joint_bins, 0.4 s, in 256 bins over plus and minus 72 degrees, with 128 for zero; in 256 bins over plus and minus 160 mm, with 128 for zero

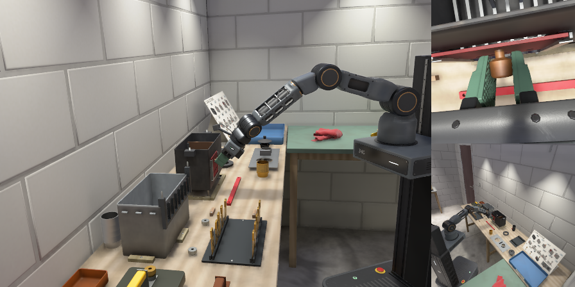R joints 15 64 63 -35 17 -134, 731 -212 137, 56 -32 -77, -50 -87 0, 22. Torso joints 585. Base. Camera 1204 1144 594, -31 -92 -26, -94 33 -4

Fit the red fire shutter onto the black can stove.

128 128 128 127 128 129 106 128 128 128 128
